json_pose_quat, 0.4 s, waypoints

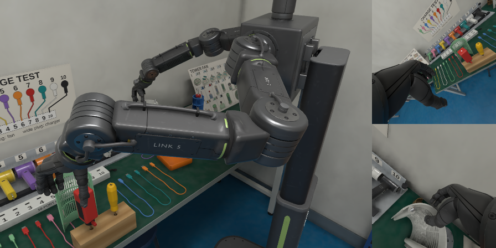R 677 -64 997, -10 2 -99, 96 -26 -10, 31, tips 13 18 104, 20 61 106, 5 61 106, -8 34 56, -17 33 50. L 224 680 1203, -1 9 -100, -100 4 1, 61, tips 13 -3 104, 18 -76 106, 4 -76 106, -10 -76 102, -23 -75 91. Base. Camera -168 928 1582, 44 -76 -48, -86 -52 2
{"right": {"position": [0.677, -0.064, 0.997], "rotation": [0.040, -0.793, -0.608, 0.031], "gripper": 0.031, "thumb": [0.013, 0.018, 0.104], "index": [0.020, 0.061, 0.106], "middle": [0.005, 0.061, 0.106], "ring": [-0.008, 0.034, 0.056], "little": [-0.017, 0.033, 0.050]}, "left": {"position": [0.224, 0.680, 1.203], "rotation": [0.027, -0.691, 0.722, 0.035], "gripper": 0.061, "thumb": [0.013, -0.003, 0.104], "index": [0.018, -0.076, 0.106], "middle": [0.004, -0.076, 0.106], "ring": [-0.010, -0.076, 0.102], "little": [-0.023, -0.075, 0.091]}, "base": [0.000, 0.000, 0.000]}

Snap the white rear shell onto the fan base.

{"right": {"position": [0.677, -0.064, 0.988], "rotation": [0.033, -0.792, -0.610, 0.027], "gripper": 0.032, "index": [0.020, 0.061, 0.105], "ring": [-0.008, 0.034, 0.055]}, "left": {"rotation": [0.031, -0.691, 0.721, 0.038], "thumb": [0.013, -0.002, 0.105], "middle": [0.004, -0.077, 0.106], "ring": [-0.010, -0.077, 0.102], "little": [-0.023, -0.077, 0.091]}}
